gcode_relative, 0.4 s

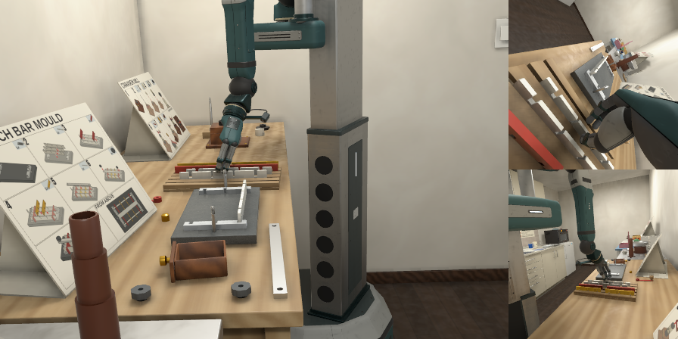R 39 493 51, 28 14 -95, -43 90 0, 20, tips 15 29 125, 21 64 125, 4 65 126. Base. Camera -739 1634 412, 50 -83 -26, -86 -50 -5

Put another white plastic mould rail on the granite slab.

G91 G1 X-0.2 Y-0.9 Z-13.5 A-0.3 B0.1 C0.0 S20.2
